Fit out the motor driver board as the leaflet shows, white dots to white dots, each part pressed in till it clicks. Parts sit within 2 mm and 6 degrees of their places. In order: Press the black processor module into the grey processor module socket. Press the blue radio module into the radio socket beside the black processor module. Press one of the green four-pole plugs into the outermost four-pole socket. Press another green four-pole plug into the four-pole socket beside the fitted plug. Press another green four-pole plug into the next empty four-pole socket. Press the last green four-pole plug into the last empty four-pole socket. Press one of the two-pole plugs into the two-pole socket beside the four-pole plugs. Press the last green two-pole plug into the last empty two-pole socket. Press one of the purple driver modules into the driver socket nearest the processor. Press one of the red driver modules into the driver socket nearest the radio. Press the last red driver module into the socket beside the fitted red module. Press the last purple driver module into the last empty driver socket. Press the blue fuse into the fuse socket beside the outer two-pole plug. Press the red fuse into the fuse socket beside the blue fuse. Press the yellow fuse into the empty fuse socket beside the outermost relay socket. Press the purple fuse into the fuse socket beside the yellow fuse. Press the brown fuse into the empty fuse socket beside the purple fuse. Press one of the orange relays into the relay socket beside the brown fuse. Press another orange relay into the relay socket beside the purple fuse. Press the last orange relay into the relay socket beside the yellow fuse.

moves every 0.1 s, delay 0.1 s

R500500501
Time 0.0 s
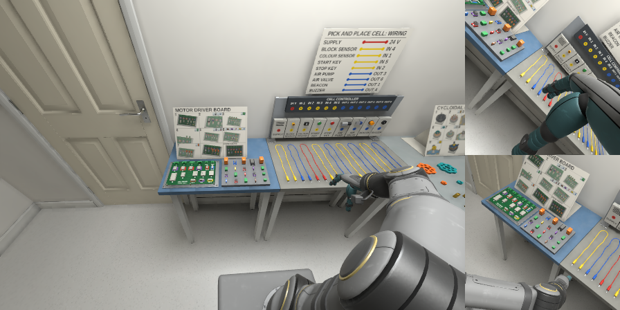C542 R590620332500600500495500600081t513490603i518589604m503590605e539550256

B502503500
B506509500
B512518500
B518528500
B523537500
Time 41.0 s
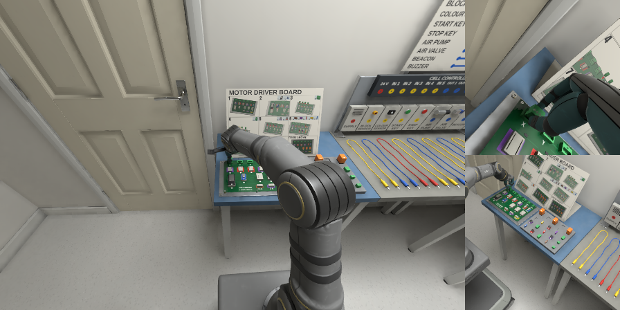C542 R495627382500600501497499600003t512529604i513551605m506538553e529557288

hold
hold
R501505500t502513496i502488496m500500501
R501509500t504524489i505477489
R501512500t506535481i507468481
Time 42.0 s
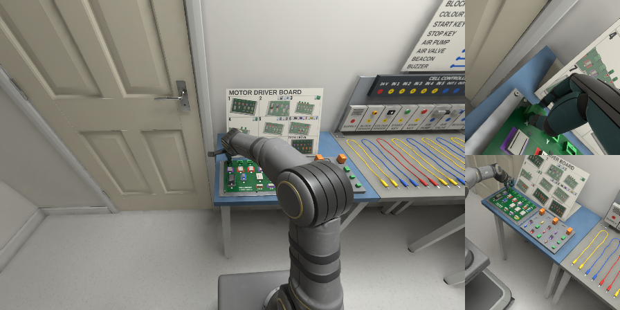C542 R495630382500600501497499600002t513530603i513551604m506538552e529557288

R501504501
R501502501t504526487i505475487
R501501501t501510497i501491497
R501500501t500499500i500501500
Rt500499500i500501500
Rt500499500i500502500
Rt500499500i500502500
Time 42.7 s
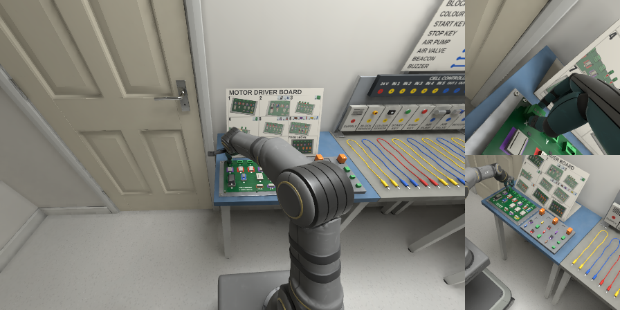C542 R495629382500600501497499600005t513528604i513552604m506538552e529557288

Rt500498500i500502500
Rt500498499
R500500500i500499500
R500497500t500497500i500499500m500500502
R500492500t500497501i500500501m500500505
R503485500500503500500i500502501m500500506
R507478499500507500500m500499506
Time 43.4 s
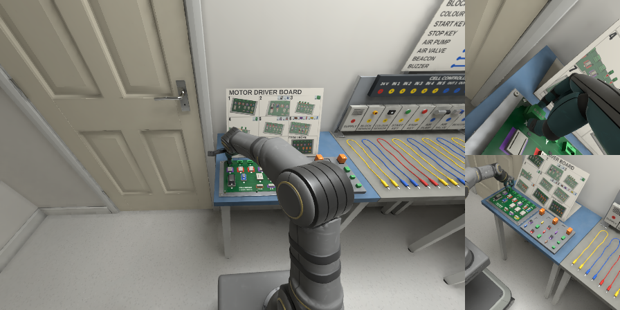C542 R497627385501600500497500600010t512523604i513554605m506537555e531556291

R516475496500512500500m500500503
R527475493500517500500m500500502
R537479490500521500500i499501500m500500502
R543484488500524500500
R545489488500524500500i500501500
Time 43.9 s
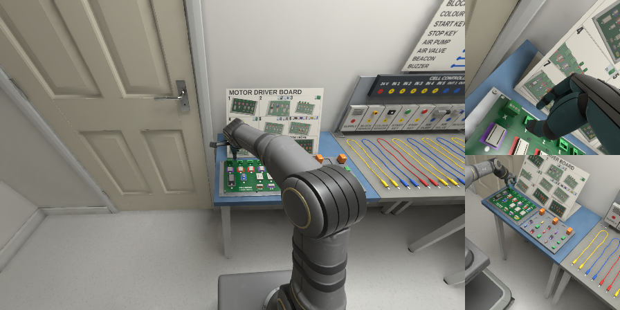C542 R504618383500600501514499599012t512522604i513556605m506537560e532553286

R546492488500524500500m500500502
R547494488499524500500
R547495487499524500500
R548497487499524500500
R548497488500524500500
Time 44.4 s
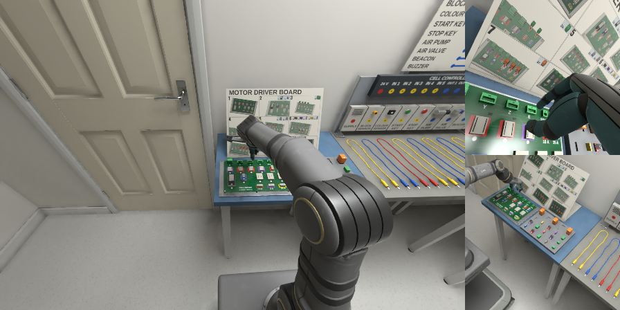C542 R522616375500600500548500588012t512522604i513557605m506537563e532552276

R547498488500524500500
R547499488500524499500
R547500487499524499500
R547501487499524499500
R547502487500524500500
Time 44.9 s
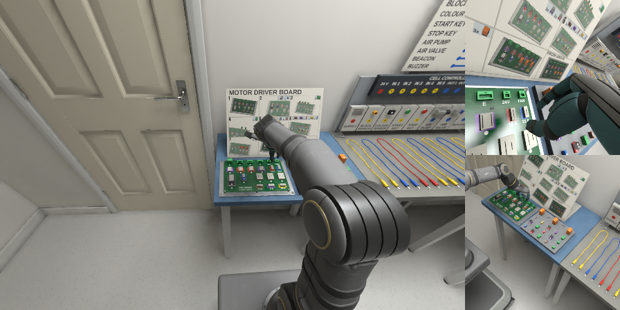C542 R541615369500600500575500566012t512522604i513557605m506537563e534551274

R547503488500523500500
R547504488500523500500
R546505488500523500500
R546506487500524500500
R546508488500524500500
